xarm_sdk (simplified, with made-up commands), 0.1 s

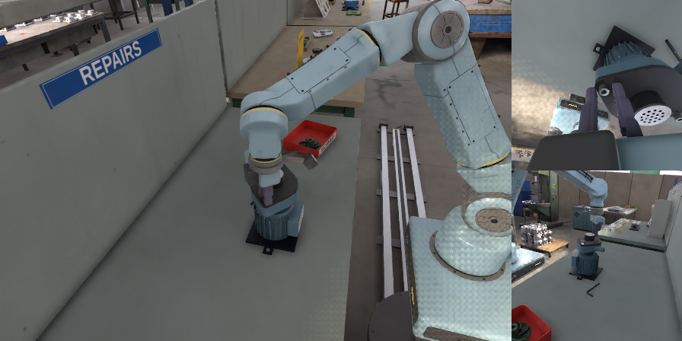R 536 146 186, 0 0 -100, 61 -80 0, 20. Camera 388 629 648, 26 -75 -61, -96 -29 -6
arm.set_servo_cartesian([535.7, 146.2, 185.8, -179.9, -0.3, 37.3])
arm.set_gripper_position(234)

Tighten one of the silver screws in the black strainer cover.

arm.set_servo_cartesian([532.6, 142.7, 185.6, -179.7, -0.7, 63.6])
